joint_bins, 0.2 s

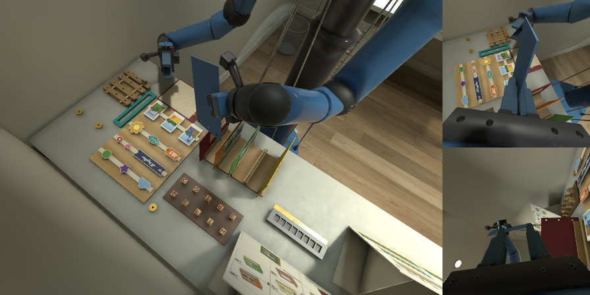R joints 52 6 58 -81 110 -26, 423 -315 192, 58 76 28, 22 19 -96, 36. L joints -14 19 105 50 -111 105, 474 -48 320, -14 -70 -70, -93 33 -15, 6. Torso joints 796. Base. Camera 759 201 788, -38 -26 -89, -69 72 8

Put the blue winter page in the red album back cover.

128 128 128 128 128 128 98 118 141 91 142 131 175 0 128 128 128 128
